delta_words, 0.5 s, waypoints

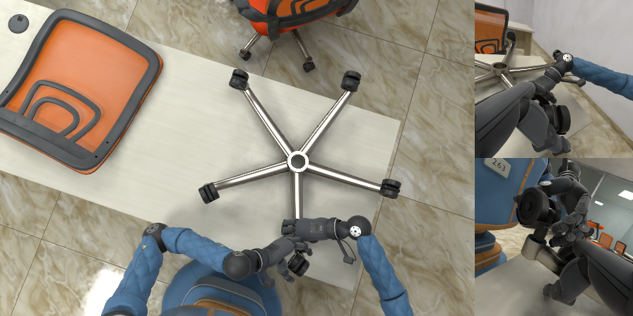R 172 1275 -64, -36 92 -17, -93 -34 16, 30, tips 16 22 123, 26 70 124, 6 66 124, -15 72 121. L 174 1174 -136, 58 65 -49, -53 -16 -84, 76, tips 17 0 123, 28 -91 125, 6 -94 125, -16 -86 122. Camera 1300, 0 99 15, 100 0 0

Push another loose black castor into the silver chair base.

R left 1 down 1 near 1 tipaway 0 open 60t501468499i503532499m500525501r498519500 L left 1 down 2 away 1 tipaway 0 open 20t500510500i501488500m500489500r497473497
